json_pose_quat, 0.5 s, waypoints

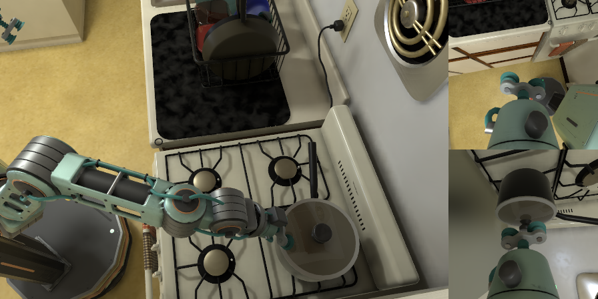R 400 -833 206, 38 -54 -76, 70 70 -15, 40. L 418 39 282, 28 -48 -83, -93 -36 -11, 40. Camera 190 -834 911, 37 28 -88, 58 -81 -1
{"right": {"position": [0.400, -0.833, 0.206], "rotation": [0.289, 0.332, 0.876, -0.197], "gripper": 0.040}, "left": {"position": [0.418, 0.039, 0.282], "rotation": [0.118, 0.781, -0.553, 0.266], "gripper": 0.040}}

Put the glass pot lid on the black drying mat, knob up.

{"right": {"position": [0.409, -0.866, 0.138], "rotation": [0.167, 0.336, 0.925, -0.059], "gripper": 0.000}, "left": {"position": [0.418, 0.038, 0.282], "rotation": [0.118, 0.781, -0.553, 0.265]}}
